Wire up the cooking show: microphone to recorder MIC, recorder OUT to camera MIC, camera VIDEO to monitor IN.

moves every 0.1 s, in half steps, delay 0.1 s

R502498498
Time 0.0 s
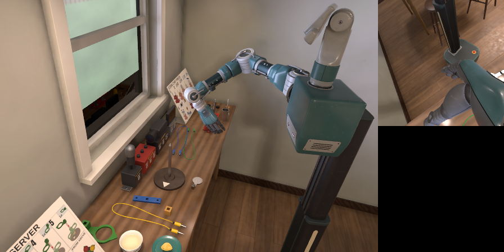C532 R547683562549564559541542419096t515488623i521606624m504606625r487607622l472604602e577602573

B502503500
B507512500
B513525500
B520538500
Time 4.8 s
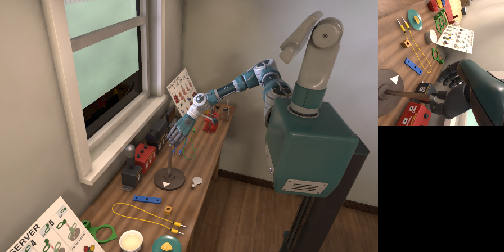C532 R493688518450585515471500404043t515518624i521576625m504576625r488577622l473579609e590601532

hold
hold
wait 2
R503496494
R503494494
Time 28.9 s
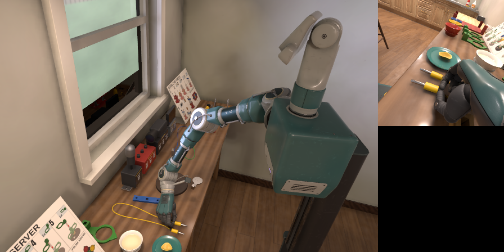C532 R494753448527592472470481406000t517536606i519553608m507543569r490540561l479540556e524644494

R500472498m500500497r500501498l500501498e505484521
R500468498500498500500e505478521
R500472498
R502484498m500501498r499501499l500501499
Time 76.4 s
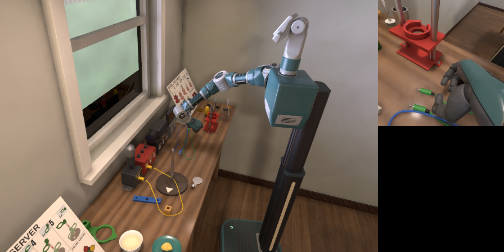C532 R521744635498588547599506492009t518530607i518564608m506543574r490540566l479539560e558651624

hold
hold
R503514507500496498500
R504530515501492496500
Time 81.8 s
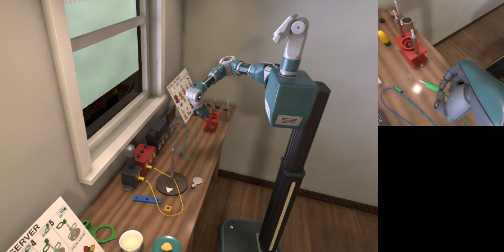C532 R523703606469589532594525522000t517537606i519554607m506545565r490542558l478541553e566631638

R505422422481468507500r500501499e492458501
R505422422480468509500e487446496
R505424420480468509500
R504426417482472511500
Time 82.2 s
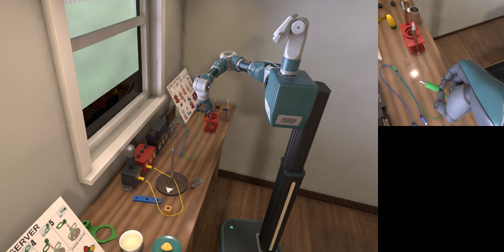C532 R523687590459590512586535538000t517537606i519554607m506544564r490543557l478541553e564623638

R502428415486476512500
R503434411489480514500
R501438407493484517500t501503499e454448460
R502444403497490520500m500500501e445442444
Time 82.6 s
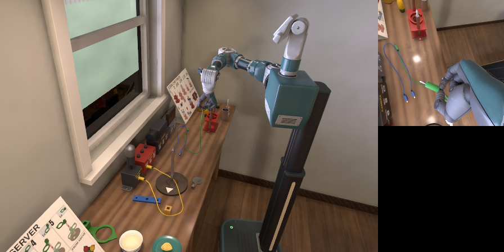C532 R523672572450587495575546548000t517537606i519554607m506544564r490543557l478541553e558617633

R500444401498494522500t500502499i500498499m500500502r500499501l501500501e441438429
R501448399500494522500r500499502e444438426
R500448401500494522500m500500502r500499502e449438418
R502448401500494522500l500499501e454446411
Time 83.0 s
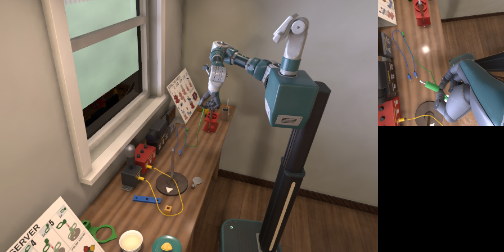C532 R523661553439579491565557551000t517537606i519554607m506544566r490542558l479541553e546605620

R501448399498494522500r500500501e465432407
R499446398498494524500e474430402
R500446401500494524500e480440403
R502450405500494522500e483458406
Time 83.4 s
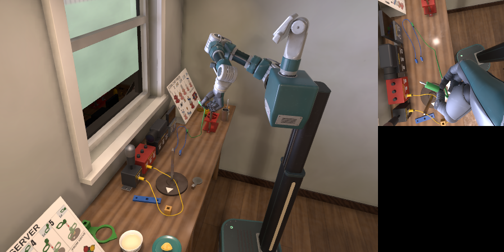C532 R522650533428568488553566554000t517537606i519554607m506544567r490541560l478540554e538591600

R501454411499494520500e490462413
R499460423499496516500
R500468439500496514500e506464440
R502480464e508474465
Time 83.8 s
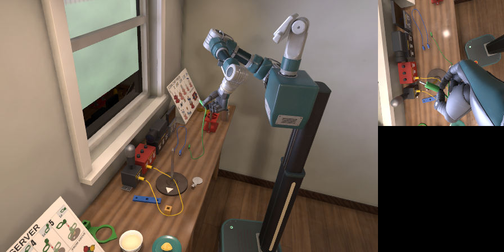C532 R521641515419558486542572555000t517537606i519554607m506544567r490542560l478540554e536583582

Re506486489
R502498498
hold
hold
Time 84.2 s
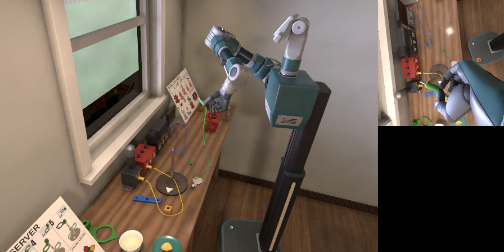C532 R521638510418555485539574556000t517537606i519554607m506544567r490542560l478540554e537579578

hold
hold
R505502497
hold
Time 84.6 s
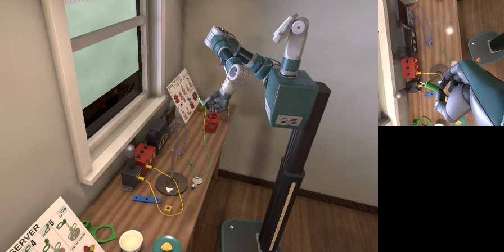C532 R521638511418555485539574556000t517537606i519554607m506544567r490542560l478540554e537579578

hold
hold
hold
hold
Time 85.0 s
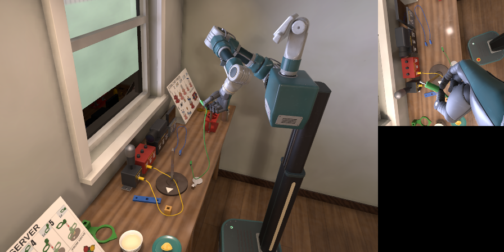C532 R521638510418555485539574556000t517537606i519554607m506544567r490542560l478540554e537579577

hold
hold
hold
R500528514500496500500
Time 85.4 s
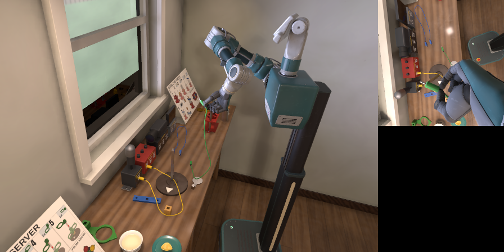C532 R521638510418555485539574556000t517537606i519554607m506544567r490542560l478540554e537579577

R495560530500492500500
R490588545500488500500
R488596549500486498500
R488602547502486498500
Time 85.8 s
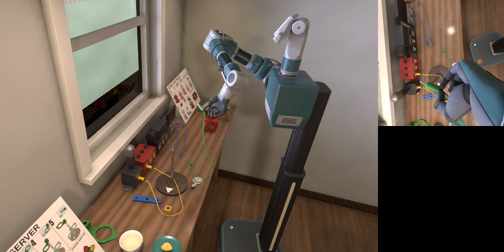C532 R520648515418555481536574557000t517537606i519554607m506544567r490542560l478540554e535585583

R487604542502488498500m500500501
R485604538502490498500t501503499e494556536
R484604536502490498500i501497499m500500499r500500499
R484604536502490498500t501504498m500500498l501501499
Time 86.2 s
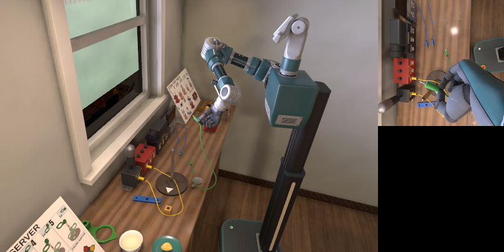C532 R517669525421556475531573561000t517537606i519554607m506544568r490542560l478540554e533597591

R482606535503490496500r500501498
R476604534505490497500i500496498m500500498l500501498e500556522
R470602533505490495500e503552519
R462600530507488493500e502546512
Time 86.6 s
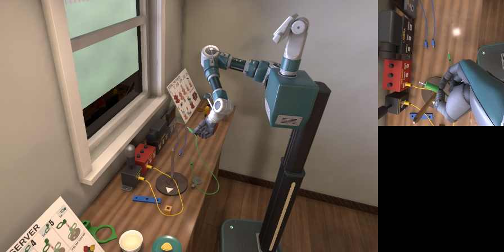C532 R512691532424557470528571565000t517537606i519554608m506544566r490542558l479541553e533609597

R457598529508486489500
R453596527510486489500
R451596526510486489500e505558509
R447594526508484489500e507564507
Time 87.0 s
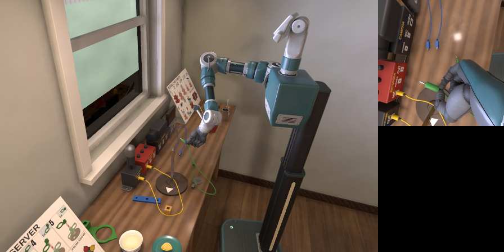C532 R504711538430563467526565571000t517537606i519554608m506544565r490542558l478541552e533618599

R442592529508484489500e512570512
R436584528508486491500e512566504
R433578525507488493500
R434564517505490495500
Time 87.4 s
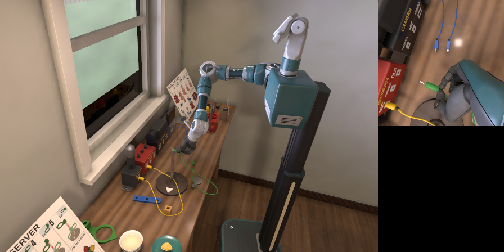C532 R492730544438570464523559577000t517537606i519554608m506544565r490542558l478541552e535632600

R441552512503492496500
R454538508500494498500
R466526508e504528490
R483514505e505522497
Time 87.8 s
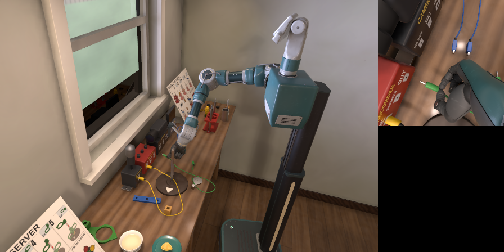C532 R480742548443573462520557580000t517537606i519554608m506544565r490542558l478541552e535639596

Rt500503499i500498499
Rt500502499m500500502r500499501l501499501
Rr500499502l501499502
Rt501502499m500500502
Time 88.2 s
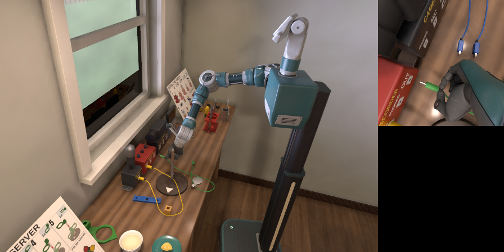C532 R478744549443573462519557580000t517537606i519554608m506544565r490542558l478541552e536641596

Rm500500502
hold
hold
hold
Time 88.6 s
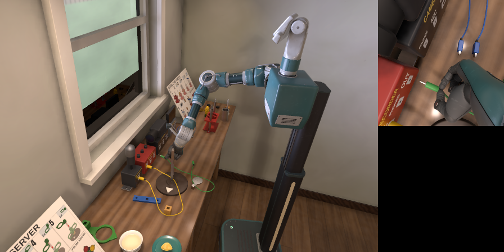C532 R478744548443573462519557580000t517537606i519554608m507544568r490541560l479540554e536641596

R498498500499498496500
R496498499497498491500
R494496499498498489500
R496498497498496489500
R496498499498496489500
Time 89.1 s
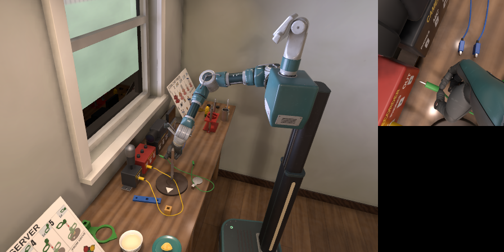C532 R477744549447575460521557579000t517537606i519554608m507544568r490541560l479540554e535641596

R496498499496496487500
R496498499496498487500
R494498497496498489500
R496498497498498489500
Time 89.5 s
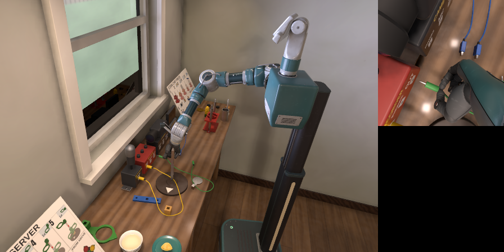C532 R476743549454578457524558578000t517537606i519554608m507544568r490541560l479540554e535640596

R496498497498496488500
R496498499498496488500
R494498499496496489500
R494498499495498491500
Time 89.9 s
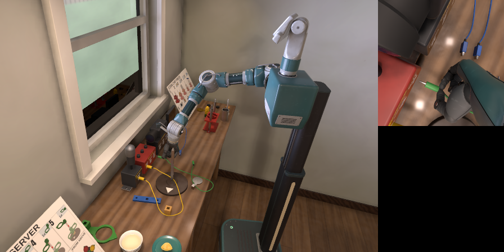C532 R475743548461580455527557578000t517537606i519554608m507544568r490541560l479540554e535641595

R492498499497498491500
R490498500
R488498502
hold
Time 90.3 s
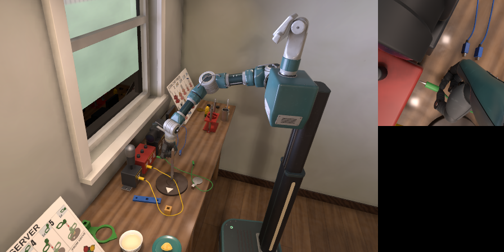C532 R473743549467581452529557577000t517537606i519554608m507544568r490541560l479540554e535642593

hold
hold
R496498499t501504498i501496498
R492498501t501505498m500500498r500501499l500501499
